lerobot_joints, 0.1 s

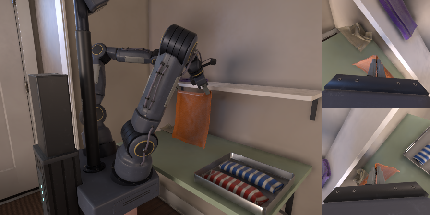R joints 16 10 48 99 -53 54 -88, 516 -145 343, 66 0 -76, -53 -71 -46, 4. L joints -4 19 42 95 -62 63 -73, 516 62 340, 66 1 -75, 54 -71 46, 3. Torso joints 459. Base. Camera -319 -764 489, 64 74 -22, 76 -65 -1
{"right_j1.pos": 16.0, "right_j2.pos": 10.4, "right_j3.pos": 47.9, "right_j4.pos": 99.2, "right_j5.pos": -53.4, "right_j6.pos": 54.3, "right_j7.pos": -87.9, "right_grip.pos": 3, "left_j1.pos": -3.7, "left_j2.pos": 19.5, "left_j3.pos": 41.8, "left_j4.pos": 95.3, "left_j5.pos": -62.4, "left_j6.pos": 62.6, "left_j7.pos": -73.3, "left_grip.pos": 2, "t1.pos": 459.4, "forward.pos": 0.0, "left.pos": 0.0, "turn_left.pos": 0.0}

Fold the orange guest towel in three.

{"right_j1.pos": 15.9, "right_j2.pos": 9.5, "right_j3.pos": 48.1, "right_j4.pos": 98.6, "right_j5.pos": -53.1, "right_j6.pos": 54.6, "right_j7.pos": -88.5, "right_grip.pos": 1, "left_j1.pos": -4.2, "left_j2.pos": 18.8, "left_j3.pos": 42.0, "left_j4.pos": 94.8, "left_j5.pos": -62.6, "left_j6.pos": 63.1, "left_j7.pos": -73.5, "left_grip.pos": 1, "t1.pos": 459.4, "forward.pos": -0.1, "left.pos": -0.2, "turn_left.pos": 0.0}
